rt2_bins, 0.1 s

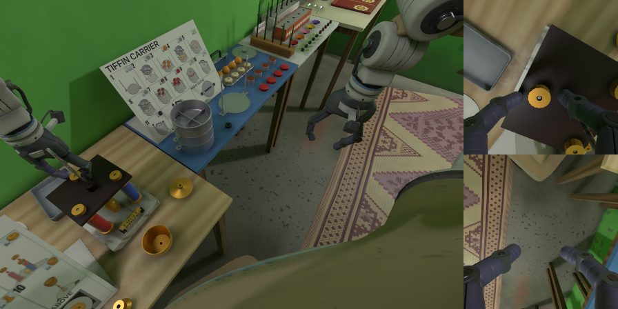R 270 -403 221, 6 7 -100, 79 61 9, 45, tips 0 -31 146, 0 31 147. L 498 176 178, 0 0 -100, -50 -87 0, 39, tips 0 28 146, 0 -28 146. Base. Camera 85 -37 624, 52 -28 -81, -48 -88 0

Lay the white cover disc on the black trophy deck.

0 128 128 128 128 128 128 164 128 128 128 128 128 128 128 129 134 128 128 130 176 128 128 128 128 128 128 128 128 128
